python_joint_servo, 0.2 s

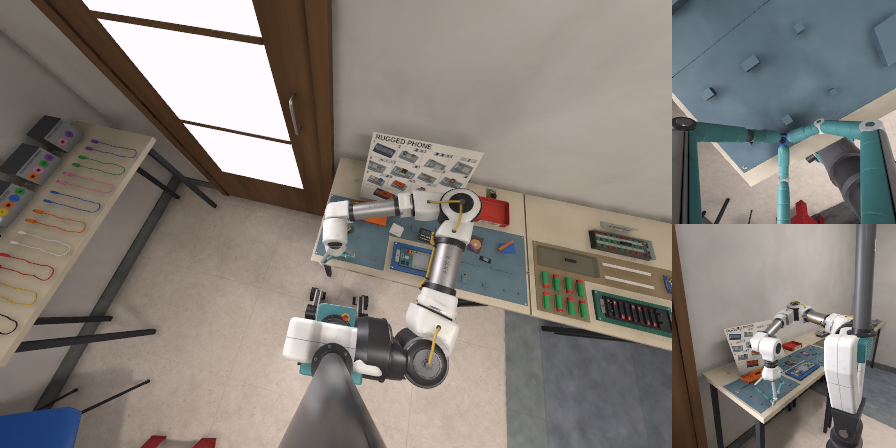R joints 105 17 -108 117 -89 73 76, 345 45 -13, 0 0 -100, -93 -38 0, 11, tips 0 -12 167, 10 6 167, -11 6 167. Torso joints 273. Base. Camera 123 4 948, 35 6 -93, 15 -99 0
arm.servo_j([1.829, 0.295, -1.884, 2.038, -1.560, 1.267, 1.329])
arm.gripper.move(0.011)
arm.move_thumb(0.000, -0.012, 0.167)
arm.move_index(0.010, 0.006, 0.167)
arm.move_middle(-0.011, 0.006, 0.167)
torso.move(0.273)
base.move(0.000, 0.000, 0.000)

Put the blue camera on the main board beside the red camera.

arm.servo_j([1.863, 0.308, -1.872, 2.050, -1.523, 1.273, 1.327])
arm.gripper.move(0.008)
arm.move_thumb(0.000, -0.011, 0.166)
arm.move_index(0.009, 0.005, 0.166)
arm.move_middle(-0.010, 0.005, 0.166)
